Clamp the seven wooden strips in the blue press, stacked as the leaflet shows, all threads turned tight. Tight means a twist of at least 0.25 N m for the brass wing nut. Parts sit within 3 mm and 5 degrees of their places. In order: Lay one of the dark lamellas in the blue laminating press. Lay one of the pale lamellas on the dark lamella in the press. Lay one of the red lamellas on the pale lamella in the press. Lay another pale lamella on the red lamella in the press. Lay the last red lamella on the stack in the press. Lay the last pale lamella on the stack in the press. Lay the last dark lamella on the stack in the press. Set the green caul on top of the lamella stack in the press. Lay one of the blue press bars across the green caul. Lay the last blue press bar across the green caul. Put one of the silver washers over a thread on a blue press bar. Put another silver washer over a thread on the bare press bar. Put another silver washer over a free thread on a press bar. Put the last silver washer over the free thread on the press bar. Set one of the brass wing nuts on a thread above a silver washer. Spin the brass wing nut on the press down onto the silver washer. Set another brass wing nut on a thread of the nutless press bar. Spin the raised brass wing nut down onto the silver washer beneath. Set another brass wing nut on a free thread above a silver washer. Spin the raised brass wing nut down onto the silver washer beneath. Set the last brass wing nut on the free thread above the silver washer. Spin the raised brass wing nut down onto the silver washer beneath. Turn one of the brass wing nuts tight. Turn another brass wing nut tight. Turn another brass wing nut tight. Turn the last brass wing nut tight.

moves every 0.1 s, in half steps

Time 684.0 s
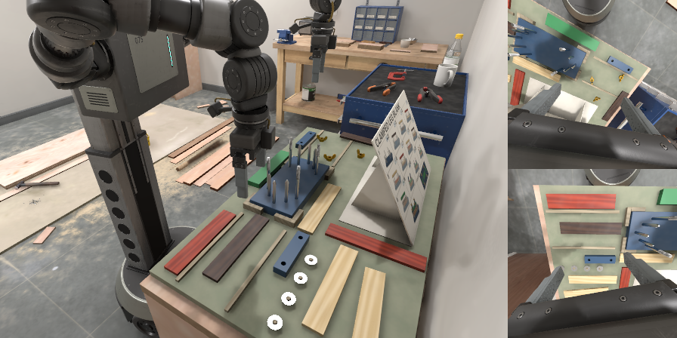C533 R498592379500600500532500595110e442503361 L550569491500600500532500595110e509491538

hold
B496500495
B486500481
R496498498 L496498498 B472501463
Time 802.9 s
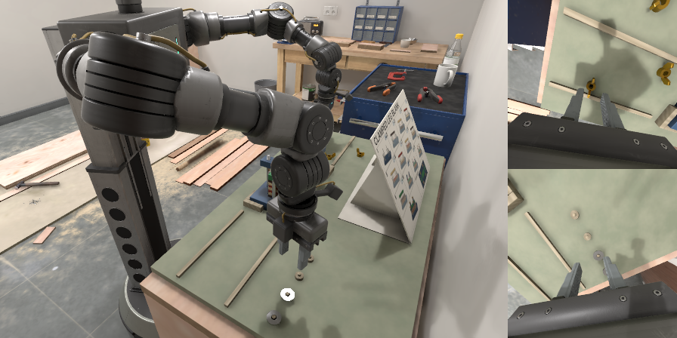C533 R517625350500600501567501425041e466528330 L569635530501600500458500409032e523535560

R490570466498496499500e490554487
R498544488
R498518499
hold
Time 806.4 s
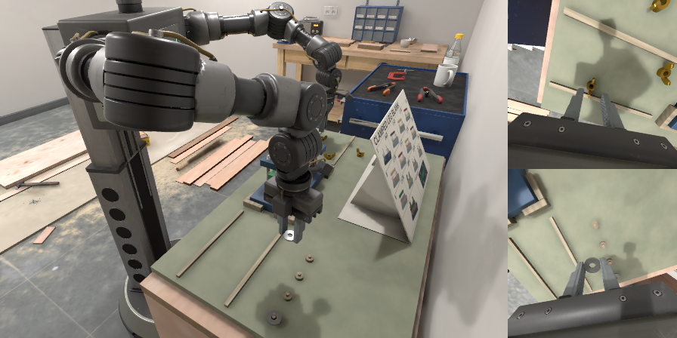C533 R517619364501600500574499433028e472525335 L569635530501600500458500409032e523535559

R511442626502482501500e558454565
R511448626500482500500e560446576
R513452628500482500500e560448585
R514456631500480500500e558456591
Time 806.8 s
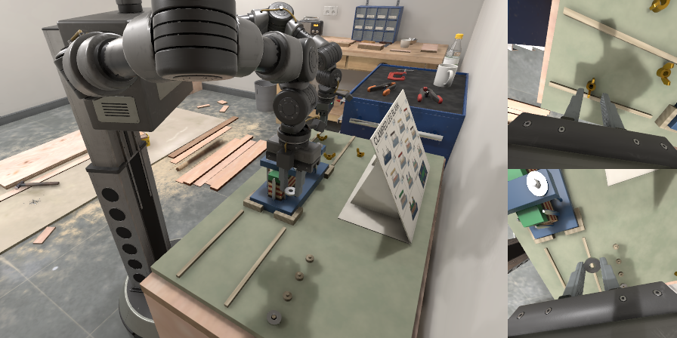C533 R520608389501600500582499443028e484515349 L569635530501600500458500409032e523535559

R514460631502480501500e555468594
R513464633502480501500e552472601
R514468631502480501500
R513472633500480500500
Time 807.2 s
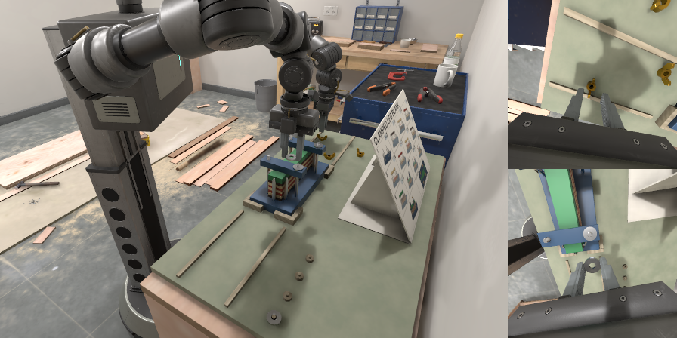C533 R523600419500600500590500456028e494509369 L569635530501600500458500409032e523536559

R514478635500480500500
R513486637500480500500
R514498635500480500500
R513512633501480498500
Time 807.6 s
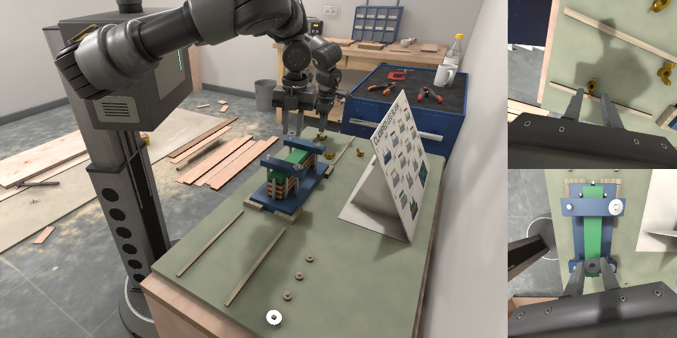C533 R526597446500600500595500469028e501508394 L569635530501600500458500409032e523535559

R510534612501484498500
R508552587503488499500
R506556550503492499500
R505546519
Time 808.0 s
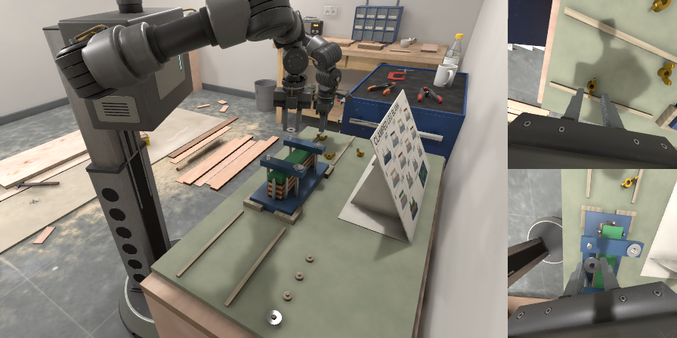C533 R528605465500600500598500478028e505514411 L569635530501600500458500409032e523535560

R502526501
R499510497500500500500
hold
hold
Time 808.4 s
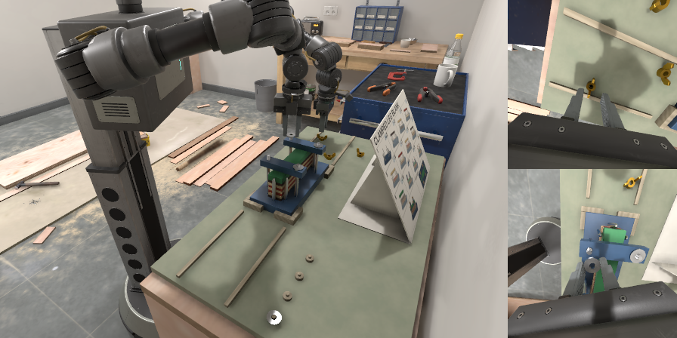C533 R528609465500600500598500479028e505517412 L569635530501600500458500409032e523535559

hold
R500500500
hold
hold
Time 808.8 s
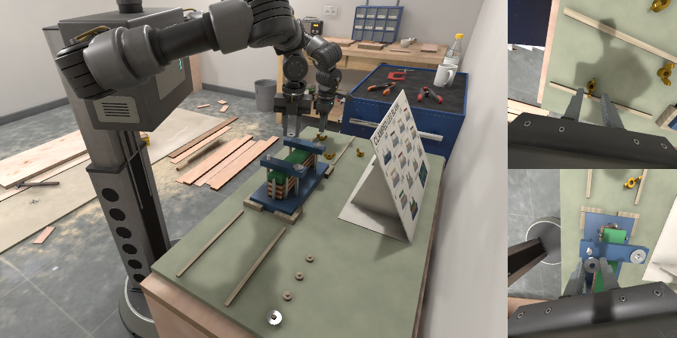C533 R528609465500600500598500479028e505517412 L569635530501600500458500409032e523536559

hold
R498500499
hold
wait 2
R502502516
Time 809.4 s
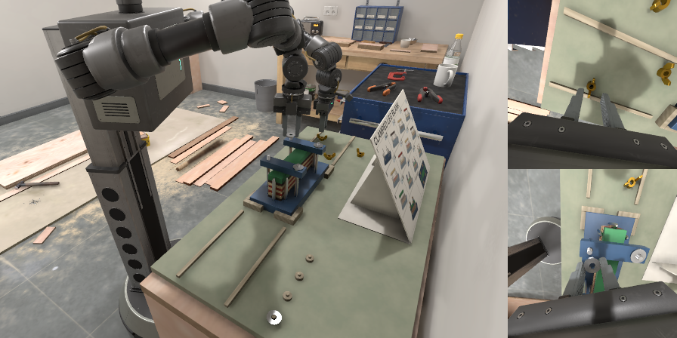C533 R528609465500600500598500479028e505517412 L569635530501600500458500409032e523536559

R504506532
R503508529
R502508516
R501508503
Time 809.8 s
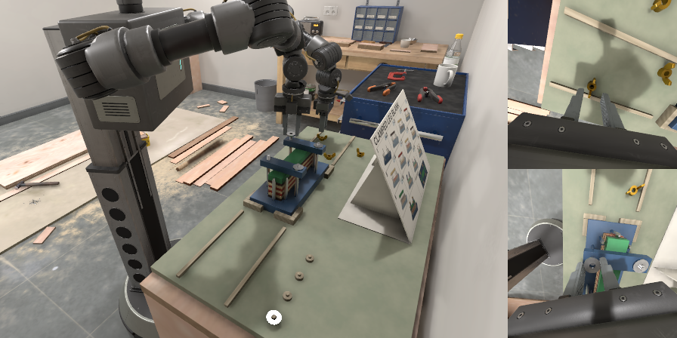C533 R529610470500600500598500479028e505518417 L569635530501600500458500409032e523535559

R501512498e500500506
R499514497e501504503
R498516499e501506503
R499514502e503512499
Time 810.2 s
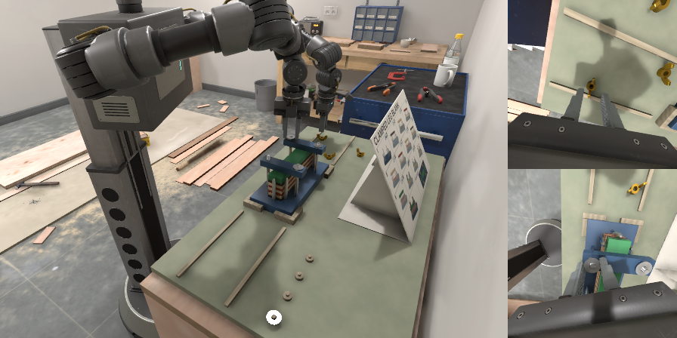C533 R529613470500600500598500479028e506519417 L569635530501600500458500409032e523535559

R500512500e501508503
Re501504498
hold
hold
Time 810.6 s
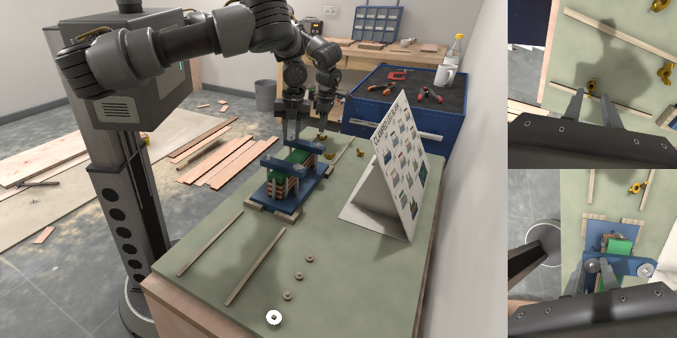C533 R529614470500600500598500479028e506520418 L569635530501600500458500409032e523536560

hold
hold
R500500500500500500510
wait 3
R498496499
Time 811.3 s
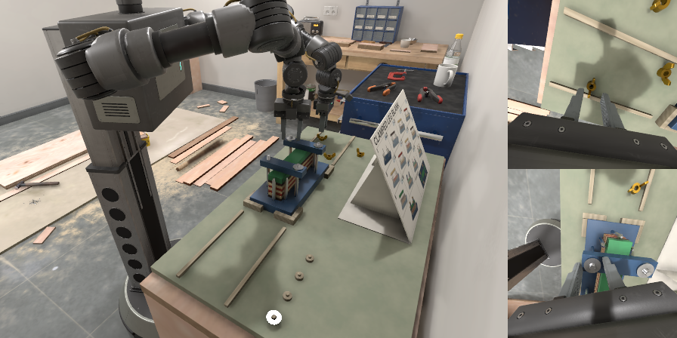C533 R529614470500600500598500479038e506520418 L569635530501600500458500409032e523536560

R499468497
R498438488
R494422461500500500503
R488428428500498500500
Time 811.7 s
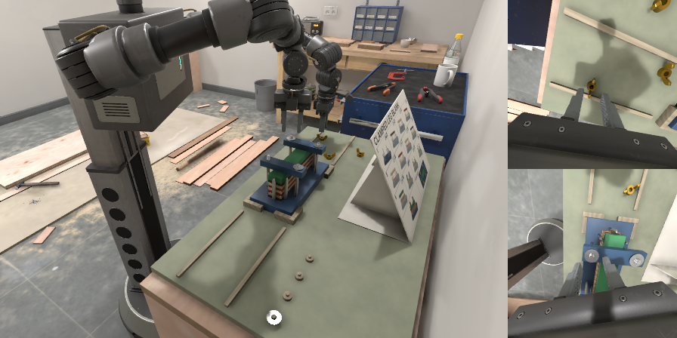C533 R528605467500600500598500479038e504513414 L569635530500600500458500409032e523536559

R485446394500496500500
R482466374500494500500
R480484362
R479496362499496502500
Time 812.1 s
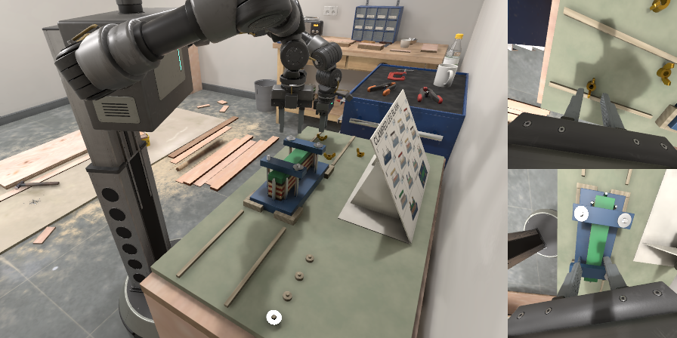C533 R525597444501600500598499482041e500507391 L569635530500600500458500409032e523536559

R479504362499496502500
R478510364499494502500e455498382
R478514364499494502500
R478518364499494502500
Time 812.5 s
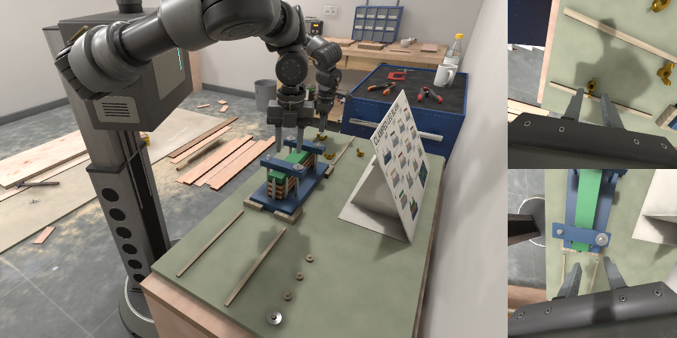C533 R520598416500600500599500486041e492507366 L569635530500600500458500409032e523535559

R480522364500496500500
R482526365498496499500
R480528364498496499500e433522410
R479530366500496500500e431520420
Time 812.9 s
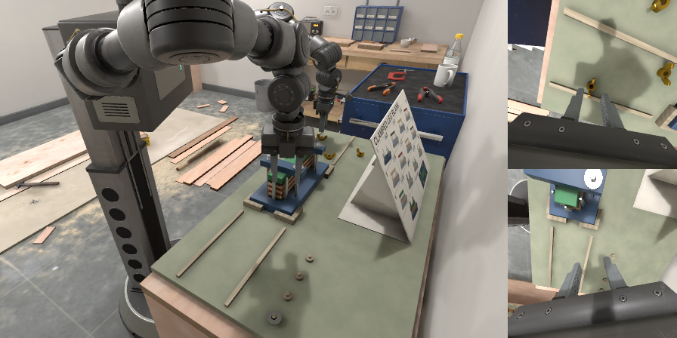C533 R516603389500600500599500489041e479511346 L569635530501600500458500409032e523536560

R480532369500496500500e431526426
R480538369500494500500e434532434
R479544371
R480550373498496499500
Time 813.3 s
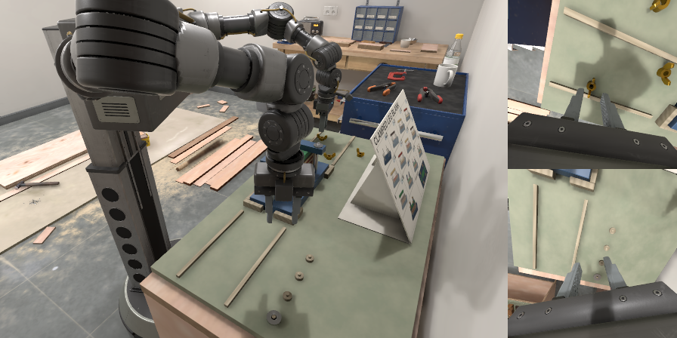C533 R512611363500600501600500492041e465517332 L569635530501600500458500409032e523535560

R481558376498496499500
R483566383498496499500e455558462
R485578399497496501500e472562473
R488586417e483564482
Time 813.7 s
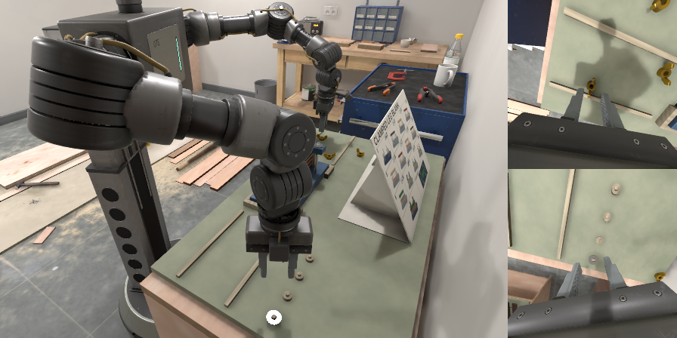C533 R509624340500600501600500495041e456528324 L569635530501600500458500409032e523536560

R493574449498498499500e493550491
R496554477e501536498
R502526496e501514498
R501510503e504506502
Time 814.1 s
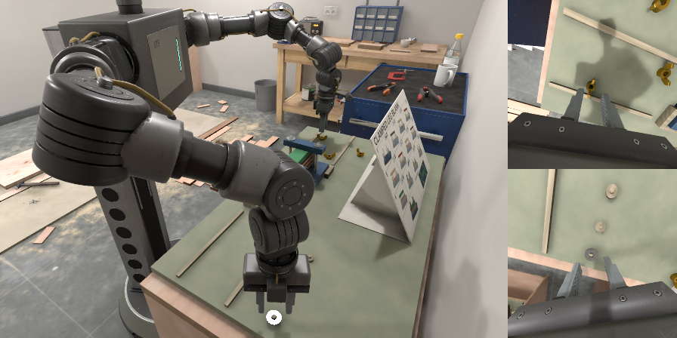C533 R507636332500600500600500496041e455536323 L569635530500600500458500409032e523536560

Re502500501
hold
hold
hold
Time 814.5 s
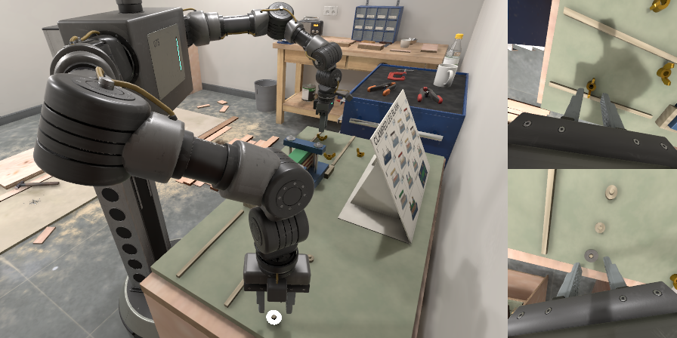C533 R508636333500600500600500496041e456536323 L569635530501600500458500409032e523535559

hold
R497510501 L501510503499502502500
R497522503502500501500 L502522505499504502500
R497530503 L503538503499506502500
R498532504 L502546501
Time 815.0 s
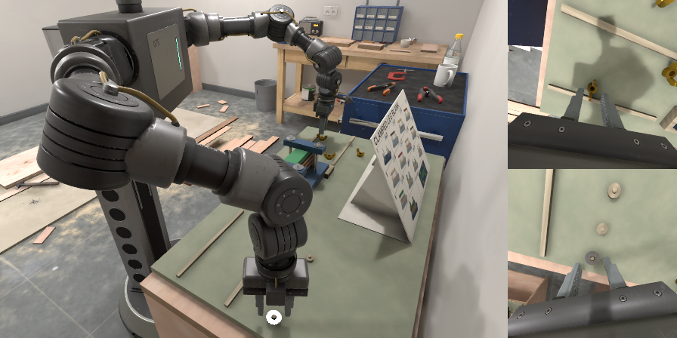C533 R507639333500600501600500496041e456537324 L569639530499600500456500410032e524538558

R501528503 L502542501500502500500e500538494
R499526502 L500532500e502534496
R500516500 L500518500
L500508500
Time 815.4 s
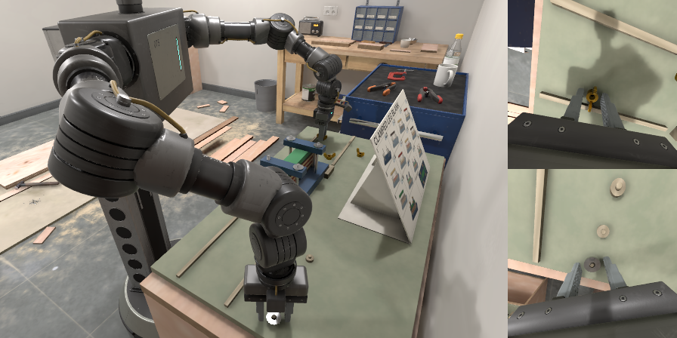C533 R507645334500600501600500496041e458540324 L570646530499600500455500411032e524545557

R498502499
hold
R499500502500500500460 L500500500500500500468
hold
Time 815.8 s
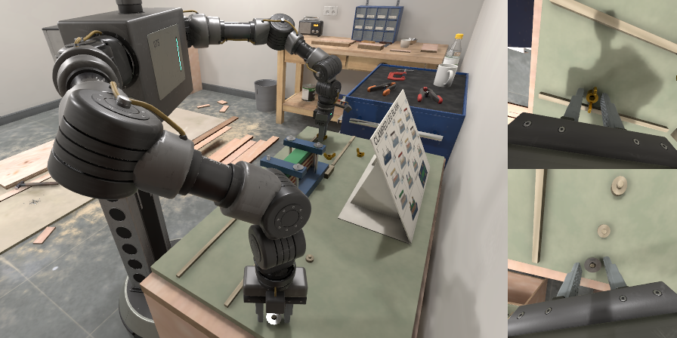C533 R507645333500600501600500496041e458540324 L570646530499600500455500411032e524545557

hold
R500500500
hold
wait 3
R499472502
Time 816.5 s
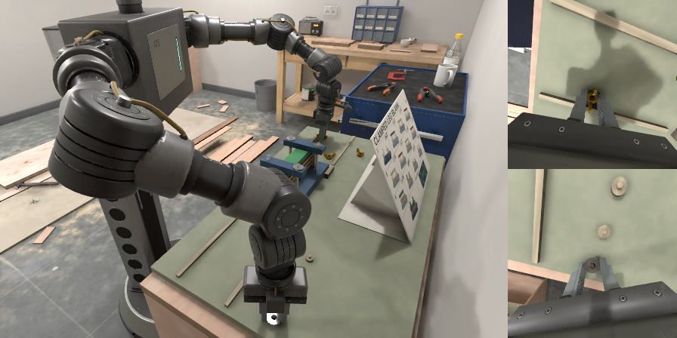C533 R507645334500600501600500496028e458540324 L570646530499600500455500411020e524545557

R500442506500498500500
R502410527500492500500
R502400553500486500500
R502400579500482500500
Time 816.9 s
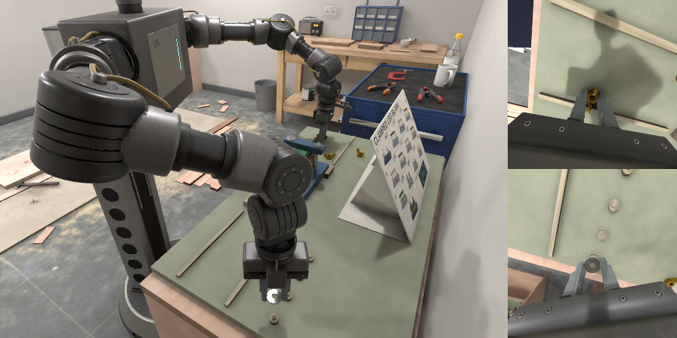C533 R508630338501600501600499501028e455533323 L570646530499600500455500411020e524545557

R502410596499478502500 L499500502
R505420610499472502500e538448528
R506430617499470502500e550448537
R504438623500470500500e554450543
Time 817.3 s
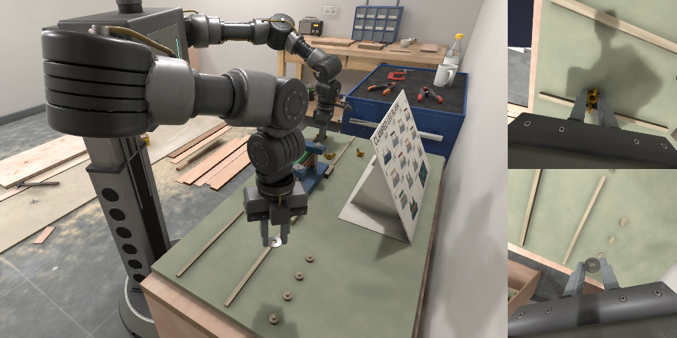C533 R508613359500600500598500518028e461523328 L569646530499600500455500411020e524545557

R503444624502470501500e559440556
R504448627502468501500e563436567
R506454630501468503500e569448575
R505460632500468500500e567458579
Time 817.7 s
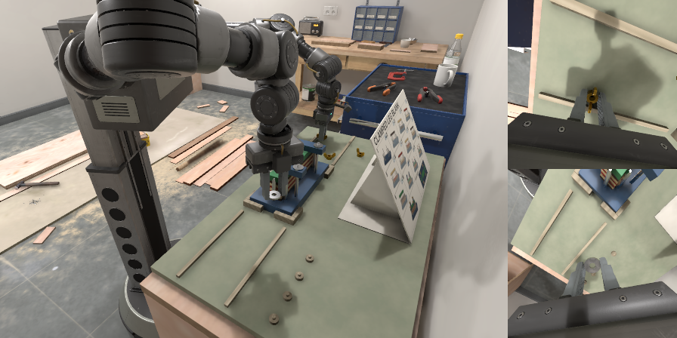C533 R509603384500600500592500539028e473512340 L569646530499600500455500411020e524545557

R504464633500468500500e566462587
R504470633502466501500e565466595
R504480633502466501500
R506494634502468501500
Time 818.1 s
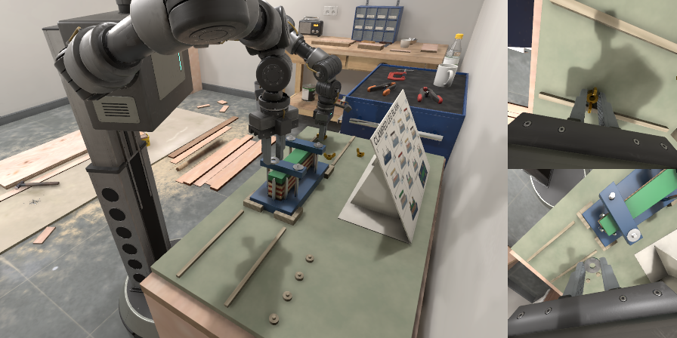C533 R510597410500600500581500559028e486505359 L569646530499600500455500411020e524545557

R506512628500468500500
R505536606500474500500
R502554579503480499500
R502556544503490499500
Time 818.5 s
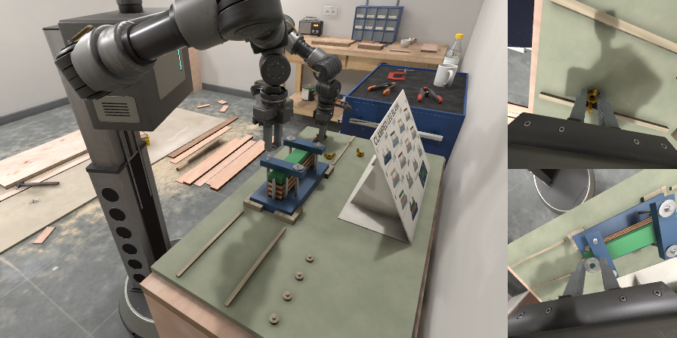C533 R511603432500600500569500573028e498509378 L570646530499600500455499411020e524545557

R500544515
R499524502
hold
R500500500500498500500
